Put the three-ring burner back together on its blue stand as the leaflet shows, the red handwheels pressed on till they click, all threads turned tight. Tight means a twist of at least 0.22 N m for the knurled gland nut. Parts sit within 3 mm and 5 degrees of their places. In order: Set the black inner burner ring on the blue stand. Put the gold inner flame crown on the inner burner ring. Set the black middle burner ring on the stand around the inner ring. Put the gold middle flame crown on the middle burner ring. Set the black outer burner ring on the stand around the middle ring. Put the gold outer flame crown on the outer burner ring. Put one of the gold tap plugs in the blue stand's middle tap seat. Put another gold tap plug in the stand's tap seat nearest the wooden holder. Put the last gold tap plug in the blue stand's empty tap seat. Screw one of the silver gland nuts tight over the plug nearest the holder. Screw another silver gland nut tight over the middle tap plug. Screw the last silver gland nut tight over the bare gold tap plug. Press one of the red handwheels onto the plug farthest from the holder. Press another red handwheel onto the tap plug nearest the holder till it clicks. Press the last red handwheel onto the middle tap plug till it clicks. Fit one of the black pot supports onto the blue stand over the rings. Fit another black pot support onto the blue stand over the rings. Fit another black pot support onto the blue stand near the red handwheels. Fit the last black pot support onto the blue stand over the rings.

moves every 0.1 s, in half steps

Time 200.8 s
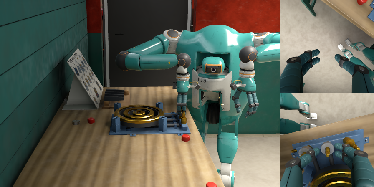C516 R548642665500600500497500400038t500472645i512527646m488527646e479589694 L606624610500600500451500587038t500528645i512473647m488473646e677563631

R498500501500390500500
R500500500500390500500
R499500498500390500500
R499500498499390503500
R499500498499390503500
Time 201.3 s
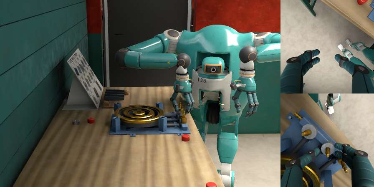C516 R548643665501600500577500436038t500472645i512527646m488527646e479585694 L606624610500600500451500587038t500528645i512473647m488473646e677563631

R500500500500390500500
R499500498500392500500
R499500498501392502500
R502500499501390502500
R502500499500388500500
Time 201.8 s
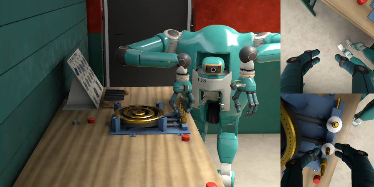C516 R548643665500600500592500540038t500472645i512527646m488527646e479582693 L606624610500600500451500587038t500528645i512473647m488473646e677563631

R502500499500390500500e501482497
R500500500501390502500
R502500499500390500500
R502502499500390500500
R500500500498390501500
